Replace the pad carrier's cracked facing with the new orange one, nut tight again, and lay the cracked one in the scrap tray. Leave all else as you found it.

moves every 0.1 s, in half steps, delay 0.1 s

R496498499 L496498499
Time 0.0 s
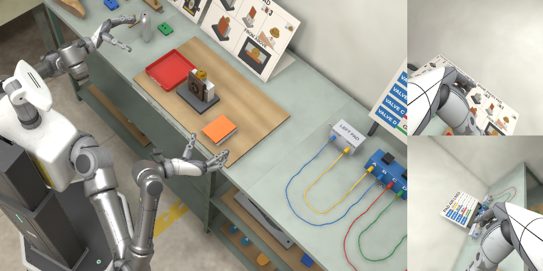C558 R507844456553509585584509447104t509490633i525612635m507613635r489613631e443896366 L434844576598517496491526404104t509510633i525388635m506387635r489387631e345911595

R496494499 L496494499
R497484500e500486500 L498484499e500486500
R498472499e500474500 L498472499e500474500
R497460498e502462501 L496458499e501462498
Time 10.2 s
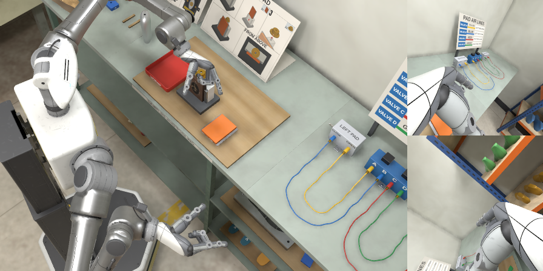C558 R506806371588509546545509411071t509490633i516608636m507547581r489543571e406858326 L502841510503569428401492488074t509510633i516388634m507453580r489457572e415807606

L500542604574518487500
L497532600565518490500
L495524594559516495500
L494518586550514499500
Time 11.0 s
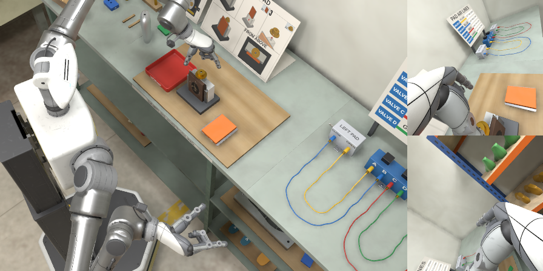C558 R506806371588509546545509411071t509490633i516608636m507547581r489543571e406858326 L502853549500600494400501508074t509510633i516388634m507453580r489457572e408798607

L496500524512504501500
hold
hold
L496498500
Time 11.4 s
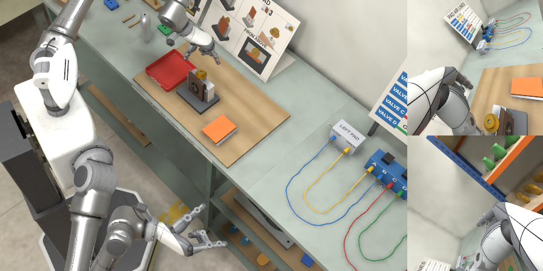C558 R506806371588509546545509411071t509490633i516608636m507547581r489543571e406858326 L501853552500600500401500510074t509510633i516388634m507453580r489457572e407797607

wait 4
L494498499
hold
hold
hold
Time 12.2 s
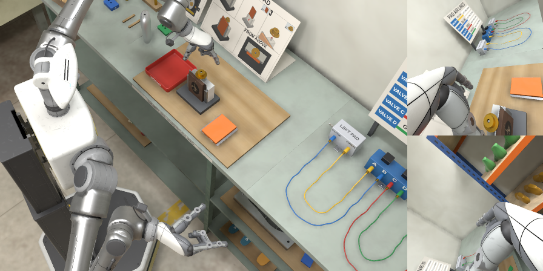C558 R506806371588509546545509411071t509490633i516608636m507547581r489543571e406858326 L501853552500600500401500510074t509510633i516388634m507453580r489457572e407797607

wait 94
L498502502t501496501i500507502
L498504504t501493501i500511502
L498510504t502490501i500512501
L498512504t502490500i500511500
L498514504t502491500i500509500
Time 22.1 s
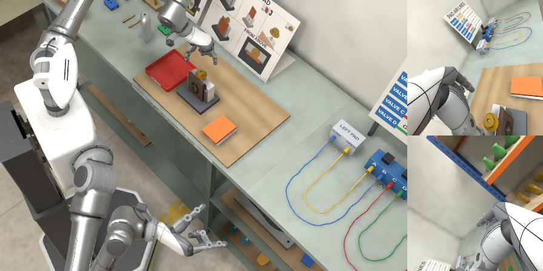C558 R506806371588509546545509411071t509490633i516608636m507547581r489543571e406858326 L501855552500600500401500510058t510501634i516401636m507453580r489457572e407798608

L497514506500498500500t502491500i500510500
L497514506t502491500i500510500
L498514504t502490500i500510500
L496514504t502491500i500504500
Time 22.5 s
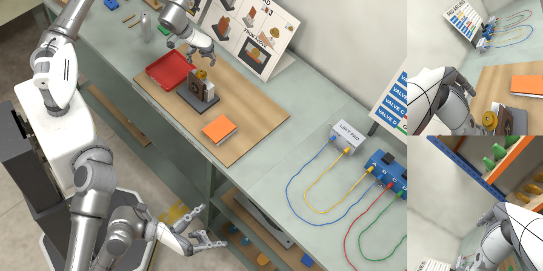C558 R506806371588509546545509411071t509490633i516608636m507547581r489543571e406858326 L501858553500600500400500509039t512489634i516414636m507453580r489457572e407800608

L495516506t500498500
L497514506502498498500t500495499i501510498m500500499r500500499
L497514506t500502500i500502500m500500501r499500500
L498512504t500499500m500500501r499500500
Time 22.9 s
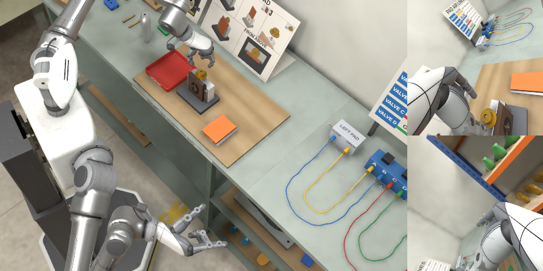C558 R506806371588509546545509411071t509490633i516608636m507547581r489543571e406858326 L501861554500600500400500508028t513481634i517422635m507453580r489457571e407801608

L497514506t500498500i499500500r500500501
L498514504i499499500r501500500
L498514504i500499500
L497514506500498500500
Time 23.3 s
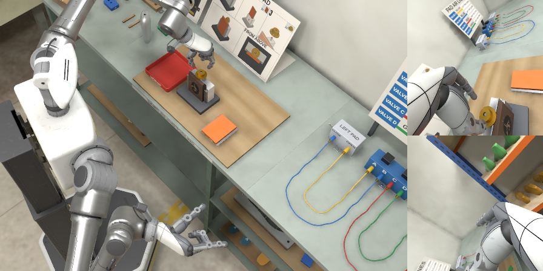C558 R506806371588509546545509411071t509490633i516608636m507547581r489543571e406858326 L501865555500600501400500508028t514480634i516420636m507453581r489457572e407803609

L497514506t500499500i500502500
L498516504t500498500i500503500m500500499
L498518504t500493499i500508498m500500498r500500499
L498522504t500498500i500501500m500500499r499500500
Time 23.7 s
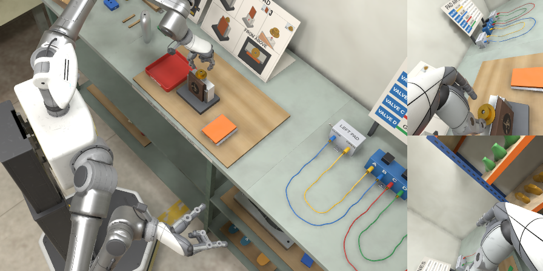C558 R506806371588509546545509411071t509490633i516608636m507547581r489543571e406858326 L501868556500600501400500508025t514479634i517421636m507453580r490457571e407804609

L498526502i500498500m500500501
L496524500r500500501
L496518500t500500501i500501500
L498510500t501496500i500504500
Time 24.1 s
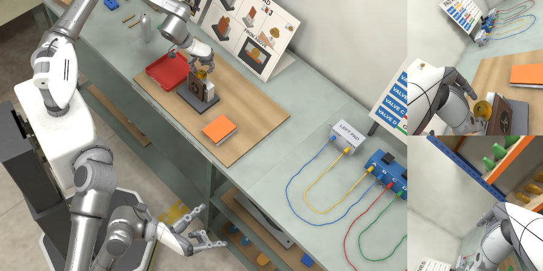C558 R506806371588509546545509411071t509490633i516608636m507547581r489543571e406858326 L501874556500600500400500507024t514477634i517421635m507453580r489457572e408807609

Lt501495500
Lt501495500i500504500
Lt501496500i500504500
Lt500501500i500504500
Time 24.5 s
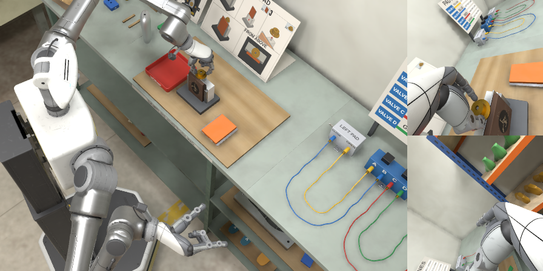C558 R506806371588509546545509411071t509490633i516608636m507547581r489543571e406858326 L502875556500600501400500507018t515473634i517425635m507453580r489457572e408807609

Li500504500
Li500504500
Li500504500
L496500502498496500500t500498500i499501500
L496500502498490500500t501486497i501512496m500500498r500500498
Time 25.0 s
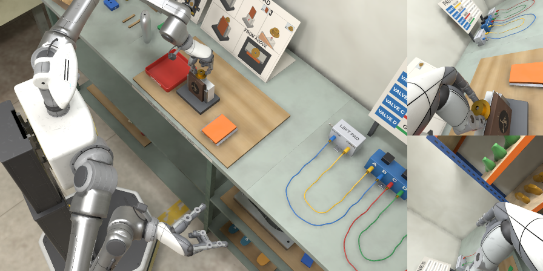C558 R506806371588509546545509411071t509490633i516608636m507547581r489543571e406858326 L502875556500600500400500506016t515474634i517430636m507453580r489457572e408807609

L496500502500480500500t503474492i504523491m500500496r500500497
L496498500502472500500t503468489i505530487r500500497
L496498500500462500500t503469489m500500497r500500497
L498498498500458500500t503469489i503530487m500500497r500500497
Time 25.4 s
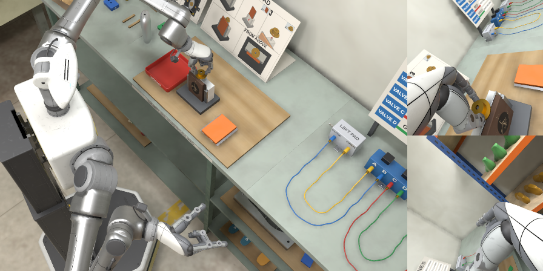C558 R506806371588509546545509411071t509490633i516608636m507547581r489543571e406858326 L501875557500600500401500487012t515470634i522432635m507453576r489457568e411805608

L498498498500472500500t503469489m500500497r500500497
Lt504469489m500500497r500500497
L496498500502498500500t504469488m500500497r500499497
Lt504469488m500500497r500499497
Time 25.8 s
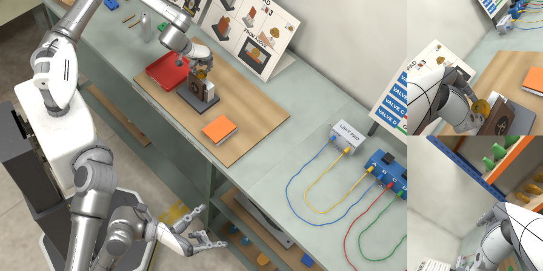C558 R506806371588509546545509411071t509490633i516608636m507547581r489543571e406858326 L502875556500600500403500474012t515470634i516432635m507453572r489456564e413804606

Lt504469488m500500497r500499497
L498498500500494500500t504469488m500499497r500499498
L498498500500464500500t503469488
L498498500500430500500t504469488r500498499
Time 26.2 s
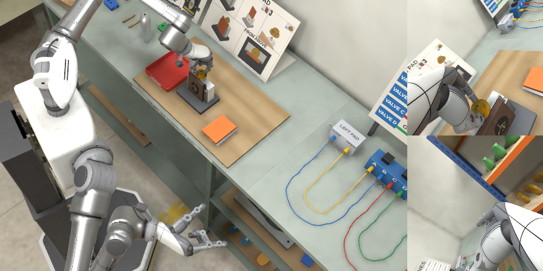C558 R506806371588509546545509411071t509490633i516608636m507547581r489543571e406858326 L501875556500600500407500464012t515470634i516432635m507452568r489455561e415803605

L498498500500408500500t503469488
L498498500500398500500t503469488
L498498500502394500500t503469488
L500498500502394502500t503469489
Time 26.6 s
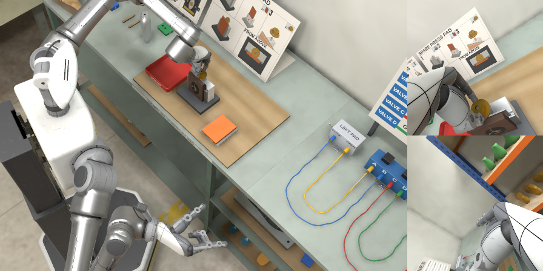C558 R506806371588509546545509411071t509490633i516608636m507547581r489543571e406858326 L501875556500600499453499412012t515470634i516432635m507452568r489453560e430802594

L498500500502394502500t503469488e573488426
L498500500502396502500t503469488e564458415
L498500500502394502500t503469488e557448409
L498500500500394500500t503469488e546458416
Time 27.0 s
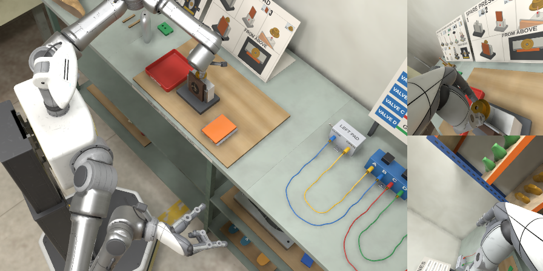C558 R506806371588509546545509411071t509490633i516608636m507547581r489543571e406858326 L501875556499600500528500404012t515470634i516432635m507452568r489453560e443796578

L500498500500394500500t503469488e538486435
L500498502500394500500t503470489e532510457
L500498502500394500500t503470489
L500498502500394498500t503470489
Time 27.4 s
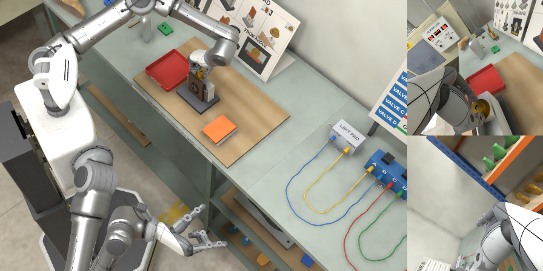C558 R506806371588509546545509411071t509490633i516608636m507547581r489543571e406858326 L501875556499600500587501451012t515470634i516431635m507452568r489453560e449797569

L500500502500394498500t503470489
L500500502498394500500t503470489e493540528
L500498504498394500500t503470489
L500498504498394498500t503470489
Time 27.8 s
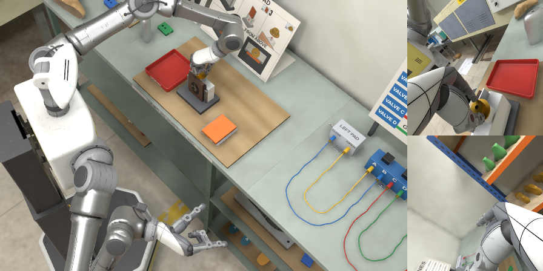C558 R506806371588509546545509411071t509490633i516608636m507547581r489543572e406858326 L501875556499600500597501526012t515470634i516431635m507452568r489453560e448805575

L500500504498394498500t502470489
L498500504498394498500t502471489
L500498504498394498500t502471489
L498498504498392498500t502470489
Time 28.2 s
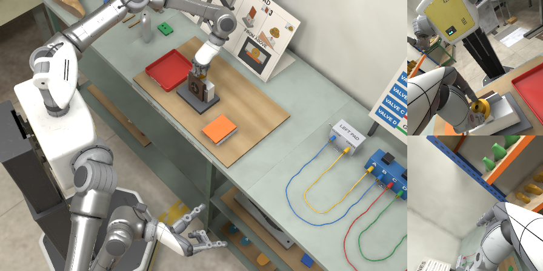C558 R506806371588509546545509411071t509490633i516608636m507547581r489543571e406858326 L501875556499600501552500586012t515469634i516431635m507452568r489453560e437806589

L498498504498392498500t502471489
L498498504498394498500t502470489
L498498504498394498500t502470489
L498498504498400498500t501477492i504524491
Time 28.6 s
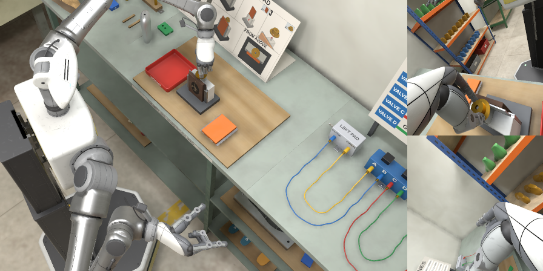C558 R506806371588509546545509411071t509490633i516608636m507547581r489543572e406859326 L501874556499600501477499597012t515470634i516431635m507452568r489453560e420801601

L498498504498436496500t500492498i501508498
L498498504498482496500t500501500i500499500
L498498504500532498500
L498496502500570500500
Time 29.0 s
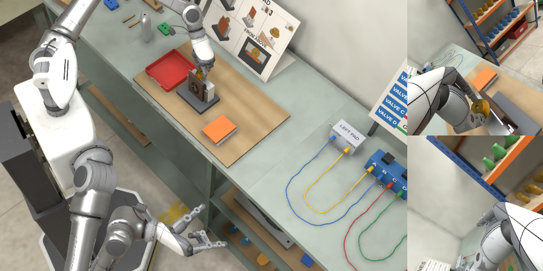C558 R506806371588509546545509411071t509490633i516608636m507547581r489543571e406858326 L501874556500600500460500592015t515471634i516428636m507452568r489453560e416799603

L500496502500596500500t500501500i500501500
L498496502500608500500t499503500i500499500
L496498500502614500500t499506500i501495499m500500502r500501503e597522431
L496498500502614502500t499508500i501491499m500503505r500503506
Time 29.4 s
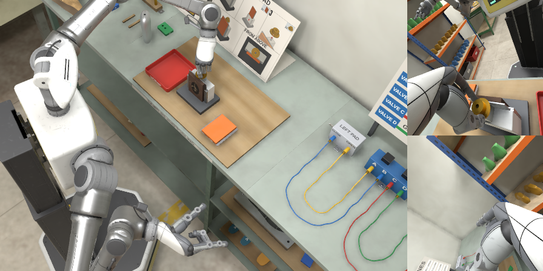C558 R507806371588509546545509411071t509490633i516608636m507547581r489543571e406858326 L501874556501600499523500597018t515473634i516426636m507452568r489453560e427806598

L498498500502614502500t499509500i501489499m500502508r500503507
L498498500502614502500t499506500i500494500m500501508r500502507
L498498500504614500500m500499506
L498496498504614500500r500500503
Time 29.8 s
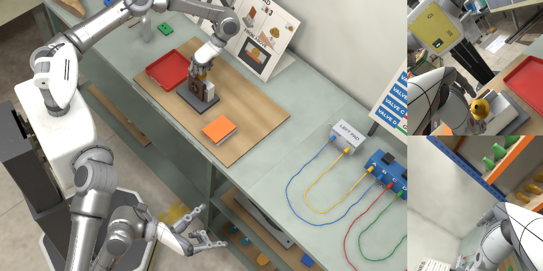C558 R507806371588509546545509411071t509490633i516608636m507547581r489543572e406858326 L502874556501600498592500539032t513482634i517415635m507454578r489457570e446807579

L496496498504614500500e532454435
L496496500504614500500e517434441
L496496502504614500500m500500501
L498498502502616500500
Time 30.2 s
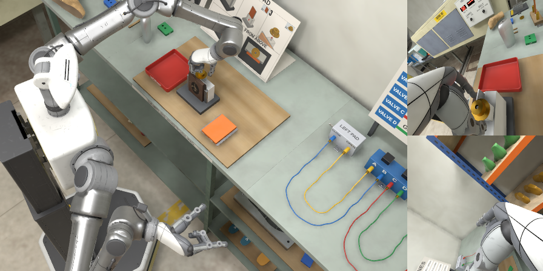C558 R506806371588509546545509411071t509490633i516608636m507547581r489543572e406858326 L501874556500600499591500458032t513483634i517416635m507453580r489457571e449796569

L498498502502616500500
L498496502502614500500
L496496502502614498500
L496496500500614498500
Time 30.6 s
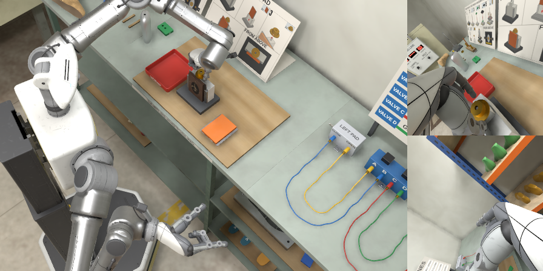C558 R506806371588509546545509411071t509490633i516608636m507547581r489543572e406858326 L501874556499600500529500404032t513483634i517416635m507453580r489457571e443785571

L498496500500614500500
L498496500500614498500t500499500i500501500
L496498502500614498500t501496500i500504500
L496498500500614498500i500504500
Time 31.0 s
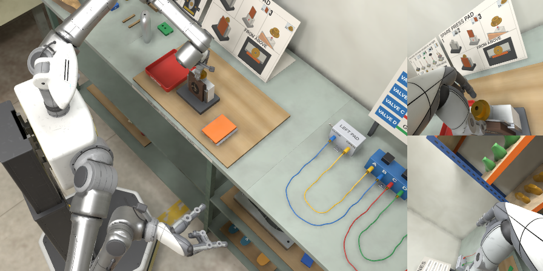C558 R506806371588509546545509411071t509490633i516608636m507547581r489543572e406858326 L501874556499600500449500414030t513482634i516417635m507453580r489457571e431780582

L496498500498614498500t501496500i500504500e421508573
L496500502498612498500i500503500
L496500502498602500500t501487498i501513498m500500497r500500498
L496500502498592500500t500499500i500501500m500499500r500500501
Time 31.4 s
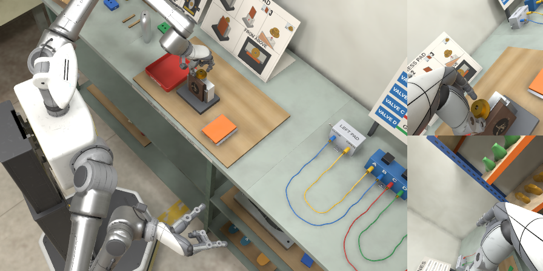C558 R506806371588509546545509411071t509490633i516608636m507547581r489543572e406858326 L501874556499600502403499477020t514475633i517425635m507453579r489457571e416783596

L498498502496566498500t500499501i499501501m500500501r500500501
L500498504496532496500t500500501i499496501
hold
Lt501495500
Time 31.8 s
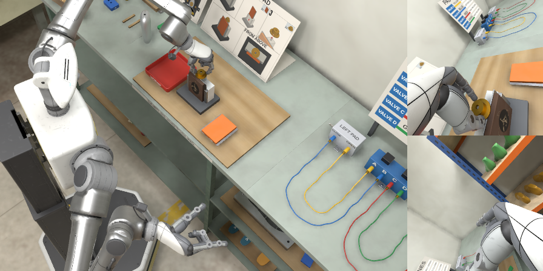C558 R506806371588509546545509411071t509490633i516608636m507547581r489543571e406859326 L501874556500600501400500507018t515473634i516423635m507453580r489457572e411788602

Lt501495500
Lt500496499i500505499
Lt501484495i502517496m500500497r500500497
Lt503473490i504527491m500500496
